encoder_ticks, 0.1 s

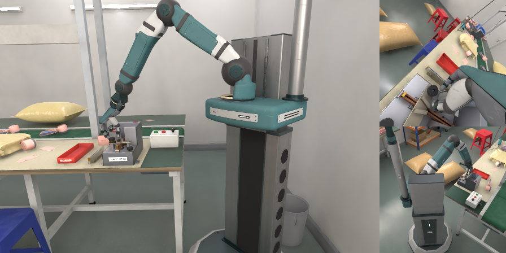R joints 56 43 104 5 -10, 375 -460 116, -18 8 -98, 66 -73 -18, 17, tips 16 25 124, 15 68 125, 6 44 74. Torso joints 667. Base. Camera 787 543 419, -64 -72 -25, -74 67 -2
2691,2540,3236,2105,1929,17,16,25,124,15,68,125,6,44,74,667,0,0,2048

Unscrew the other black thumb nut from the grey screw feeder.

2679,2514,3286,2091,1924,15,15,26,124,15,69,125,6,44,74,667,0,0,2047
